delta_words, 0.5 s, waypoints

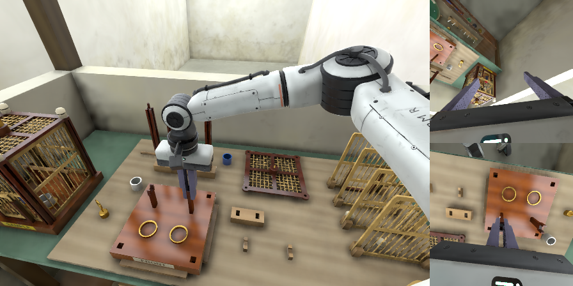R -71 456 367, 0 100 0, -98 0 18, 9. L -461 158 -3, -36 86 35, -70 0 -71, 128. Base. Head -25 37. Camera 588, 0 60 80, 100 0 0

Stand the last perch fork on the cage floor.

R right 1 down 33 tipaway 0 close 8 L away 1 cw 1 B500500500
